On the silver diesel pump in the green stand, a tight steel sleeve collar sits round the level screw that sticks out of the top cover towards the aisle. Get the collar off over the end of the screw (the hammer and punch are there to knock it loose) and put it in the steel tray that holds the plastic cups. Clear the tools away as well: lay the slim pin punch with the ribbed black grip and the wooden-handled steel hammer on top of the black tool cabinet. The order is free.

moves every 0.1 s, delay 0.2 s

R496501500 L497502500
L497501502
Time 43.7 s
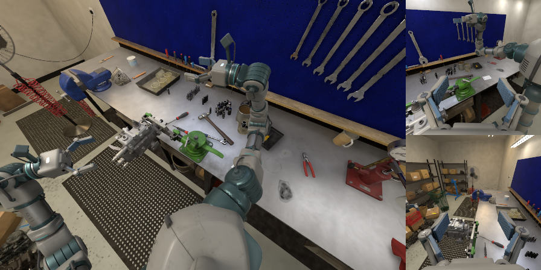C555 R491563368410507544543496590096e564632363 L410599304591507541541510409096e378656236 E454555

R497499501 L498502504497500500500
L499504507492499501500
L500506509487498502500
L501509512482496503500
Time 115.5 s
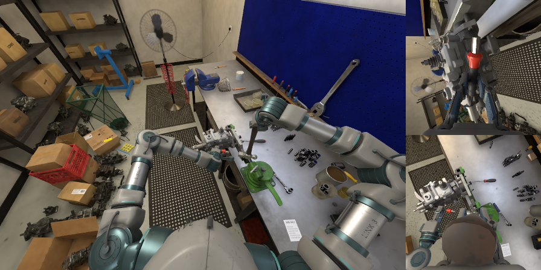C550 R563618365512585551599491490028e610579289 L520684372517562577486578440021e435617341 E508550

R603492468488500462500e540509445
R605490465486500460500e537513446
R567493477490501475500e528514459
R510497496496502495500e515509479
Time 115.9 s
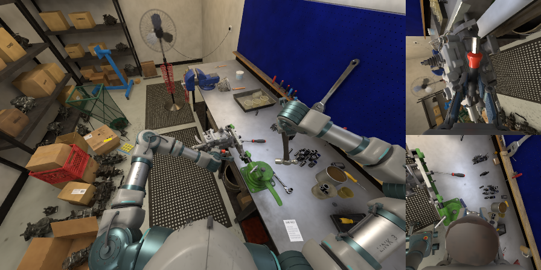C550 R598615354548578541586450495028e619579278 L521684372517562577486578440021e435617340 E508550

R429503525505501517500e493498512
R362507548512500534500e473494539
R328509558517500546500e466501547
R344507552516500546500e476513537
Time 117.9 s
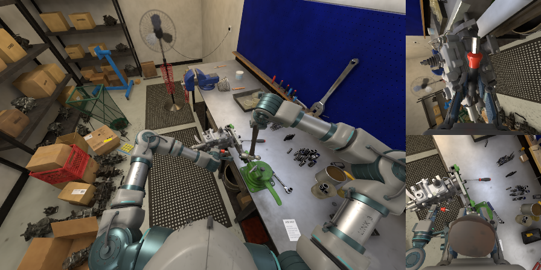C550 R554617367511586550599494490029e607578291 L520684372517562576486578439021e434617340 E508550

R558491480498499494490e553509452
R536498488497500496490e535509466
R543496488495499488490e531506465
R576493479492500474490e539507452
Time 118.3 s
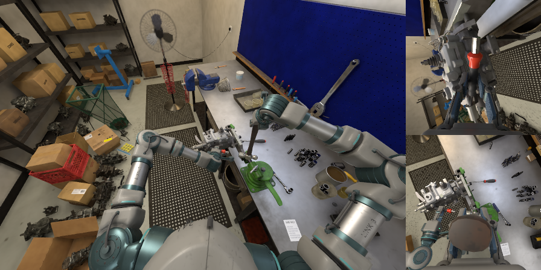C550 R563616365512585551599491490029e610580290 L520684372517562577486578440021e435617341 E508550

R603491468488500462500e540508445
R605491465486500460500e538513445 L496502502
R567493477490501474500e529514459
R510497497497501494500e515509479
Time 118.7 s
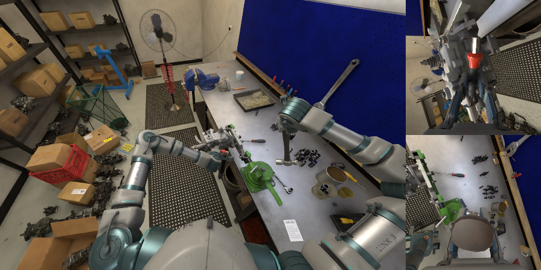C550 R598613354548578541586450495029e618580278 L521684372517562576486578439021e435617340 E508550

R428503526505501518500e493498512
R362508548512500534500e472493539
R328509558516500546500e465501547
R344507552516500546500e475514537
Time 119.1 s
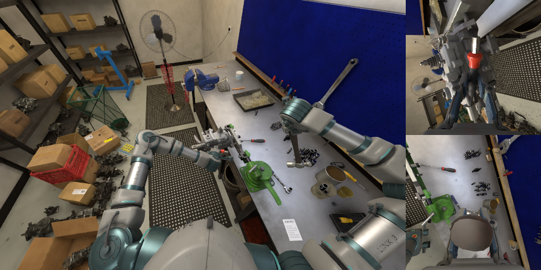C550 R589614357543581540589456493029e616580279 L519685373516562577486578439021e432617341 E508550

R445499518507499520500e511512497
R543492485499498496490e547507457
R558491480498499496490
R536497488498499496490
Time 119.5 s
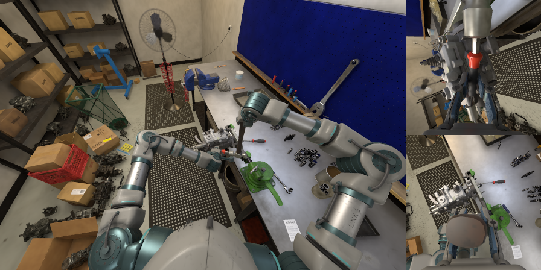C550 R552616368510585552599495489029e602579296 L522684371518562576486578439021e437617339 E508550

R543496488495499488490
R576494479491500475490e539507453
R604491468488500462500e541508445
R605490465487500459500e539512444
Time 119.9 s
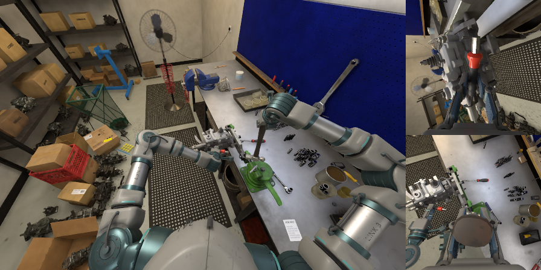C550 R574614361522585548597479491029e613580287 L520685372516562576486578439021e435617340 E508550

R567493477490501474500e529513458
R510497496496501495500e515509479
R429503526505501518500e493498512
R362507548512500534500e472494539
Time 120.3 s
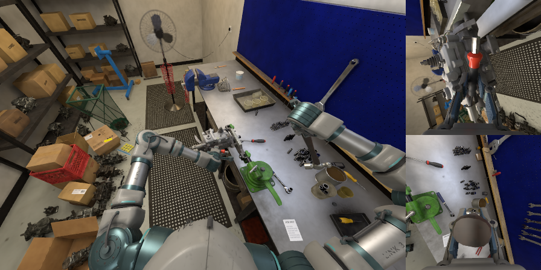C550 R609611350558573536579439497029e621582274 L519685373516562577486578440021e433617341 E508550

R328509558516500546500e465502547
R343507552516500547500e474513537
R445499518507499521500e513512496
R543492485499498496490e548507457
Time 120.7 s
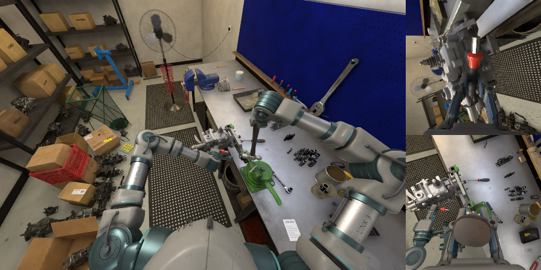C550 R562614365520586548598482490029e605579293 L519685372516562577486578439021e433617340 E508550

R558491480498499496490
R529498490498500498490
R501499501500499501490
R494499505500500501490
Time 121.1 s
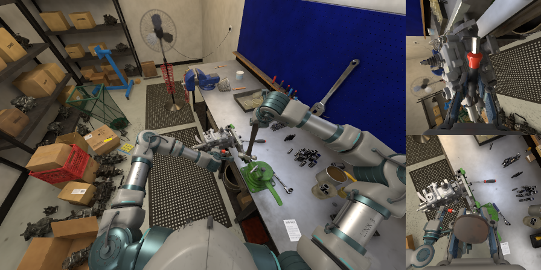C550 R562613365512585551599492490030e609581291 L520684372517562577486578439021e435617341 E508550

hold
hold
hold
hold
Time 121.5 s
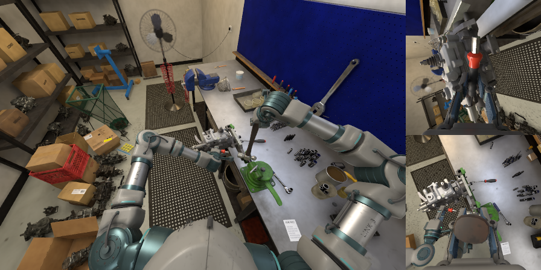C550 R562613365511586551599493490029e610581290 L520685372517562576486578439021e435617340 E508550

hold
hold
hold
R540495490496500486500
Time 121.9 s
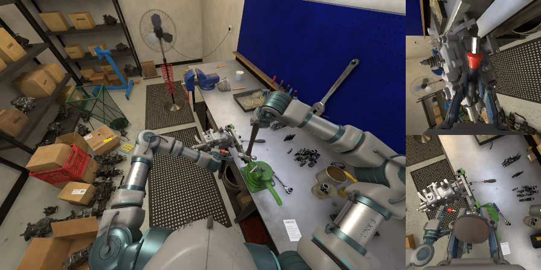C550 R562613365511585551599493490029e610581290 L520685372517562576486578439021e435617340 E508550

R585492478491499472500
R613490468486500460500e540506445
R607490467486500459500e536509447
R566493479490500473500e528511459
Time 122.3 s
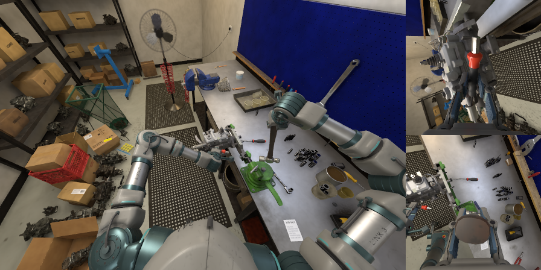C550 R586611358534583545594466493030e616581283 L521684372517562576486578439021e436617340 E509550

R509497497497501493500e515508479
R428503524505501518500e493499512
R361507547511500535500e472495539
R327509558516500547500e465502547
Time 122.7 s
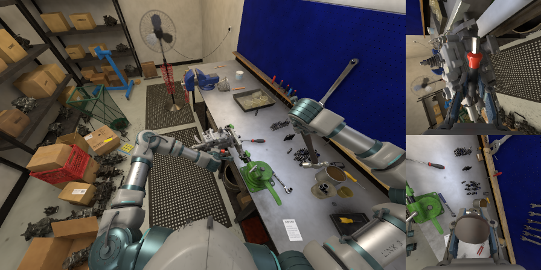C550 R605610353555575537582443495030e620581275 L519684373516562577486578439021e433617341 E508550

R343507552516500547500e475513536
R445499518507499521500e512512496
R544491485498499495490e546507459
R559491480498499495490e553509454
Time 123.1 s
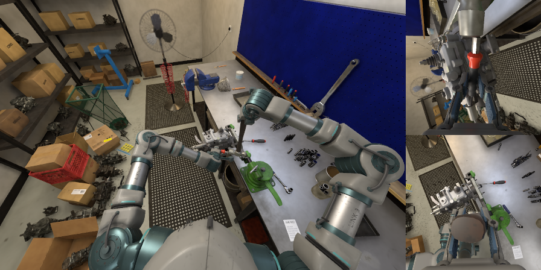C550 R545615371506585553599499490035e602581297 L521685371517563576485578439021e435617339 E508550

R536497488498499496490e536508467
R543498488495499488469e531505465
R576493478491500475500e538505453 L495503503
R604489468488500462500e541507446
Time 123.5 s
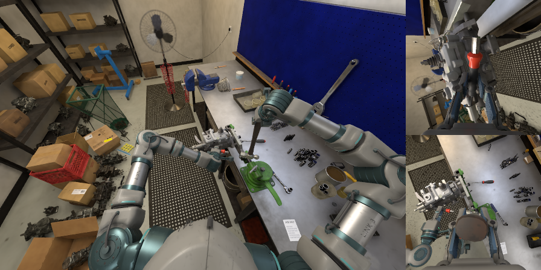C550 R565612365514585550599489491030e610581291 L520685372516562577486578439021e434617341 E508550

R605489465487500458500e538511446
R567493477490501473500e528512459
R511497496497501493500e515508479
R429503525506501517500e493499512
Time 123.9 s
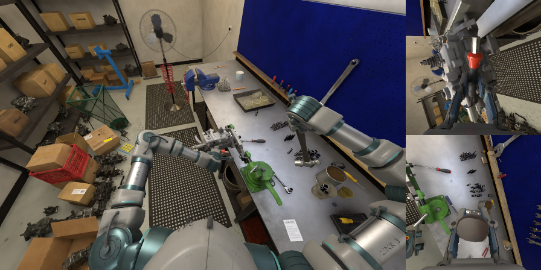C550 R607608352557573537580440496030e620581276 L520685372517562577486578440021e434617340 E508550

R361508548512500535500e472496540
R327509559515499547500e464503548
R343506552515499547500e473513537
R445499518507500520500e511511497
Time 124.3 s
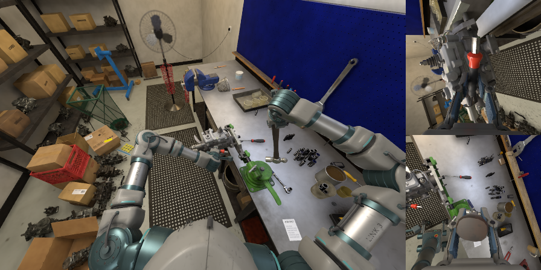C550 R571611363528585545596473491030e610579287 L519685373516562577486578439021e432617341 E508550

R543492484499499495500e546506459 L497501502
R558491480498499495500e553509454
R536497488497499495500e535509468
R543495488495499487500e531505466
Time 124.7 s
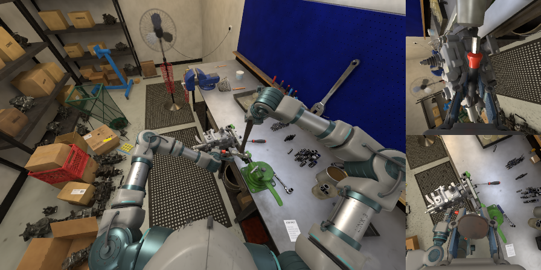C550 R560610366511585552599493490030e607581293 L522685371518562576486578439021e437617340 E509550

R576493479492500475500e539505453
R603491469488500463500e542507445
R605490465486500459500e539511446
R567493477490501473500e529512459
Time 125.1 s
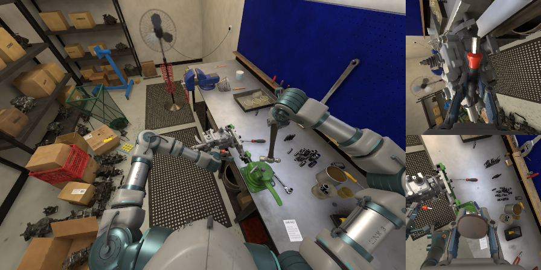C550 R586609359534583545594466492030e615581284 L521685371517562576486578439021e435617340 E508550

R510497497497501493500e515508479
R429503526506501518500e492499512
R362507548512500534500e472495539
R327509558516500546500e464503548
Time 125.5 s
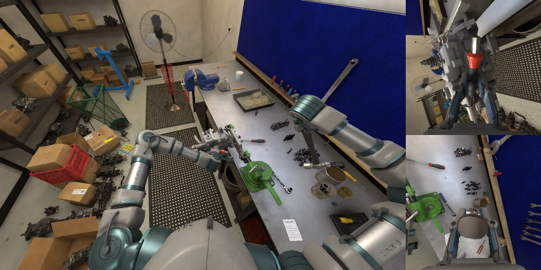C550 R604607353554576537583444495030e620582276 L519685373516562577486578439021e433617341 E508550

R343507552515500546500e473513537
R445500517507499519500e510511497
R544492484498498494500e545506460
R559491480497499495500e553510455
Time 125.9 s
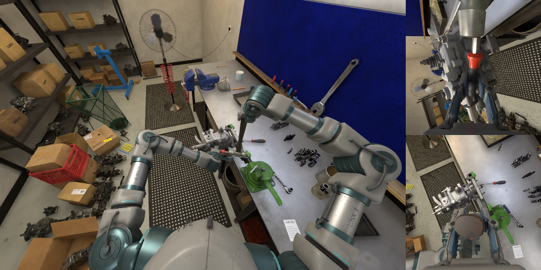C550 R545612371506585553599500489035e602582298 L520685371517562576485578439021e435617339 E508550

R536497489498500496500e535508468
R543496488496499488500e531504466
R576493479491500474500e539505454 L495502503
R603490468487500462500e541507447
